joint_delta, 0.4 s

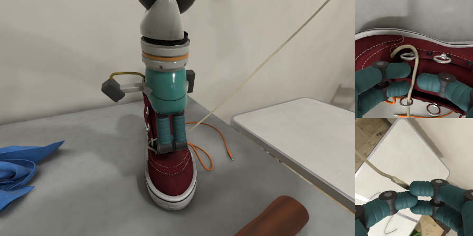R joints 86 95 -48 106 85 -97 64, 472 -434 1195, 44 -23 -87, 73 -47 50, 0, tips 0 -5 129, 12 3 130, -12 3 130. L joints 106 24 -100 93 87 -64 -83, 435 -45 877, 18 2 -98, 98 8 18, 7, tips 0 12 129, 12 -12 130, -12 -12 131. Torso joints 482. Base. Head -12 30. Camera 196 -19 1062, 85 -18 -50, -21 -98 0

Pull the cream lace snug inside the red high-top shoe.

R500501501501500500500500t500503498i500498499m500497498 L496499500494506500491493t500495500i500508500m500508500 B500500500
